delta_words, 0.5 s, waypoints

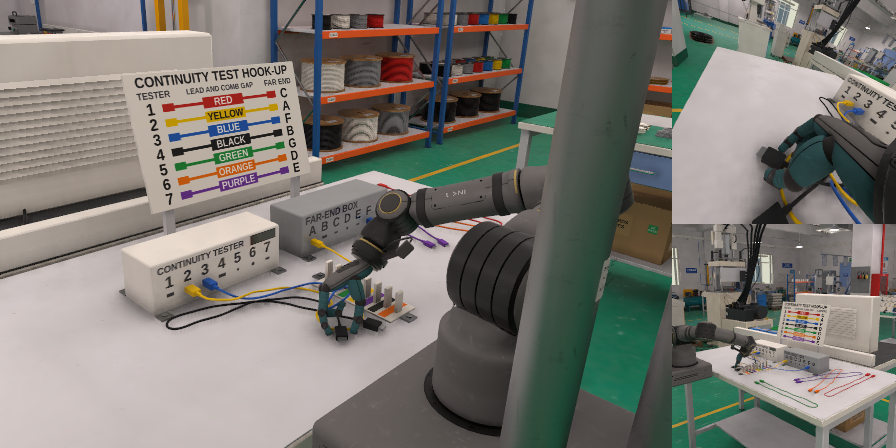R 26 513 829, 6 90 -43, -99 0 -13, 17, tips 13 19 104, 13 60 105, 6 36 62. Base. Camera 525, 1 37 93, 100 -3 0

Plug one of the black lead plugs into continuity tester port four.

R down 1 close 9t500506500i500493500m500499500 B500500500
